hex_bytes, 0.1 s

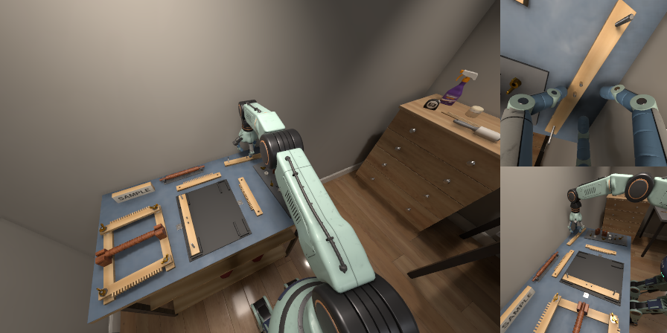R -10 652 705, -1 100 4, -32 -4 95, 54, tips 0 -35 147, 30 17 147, -31 17 147. Base. Camera 710, 0 74 67, 100 0 0

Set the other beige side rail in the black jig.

7FE7FC87B8008008009D7800800800800800800800800800800800800
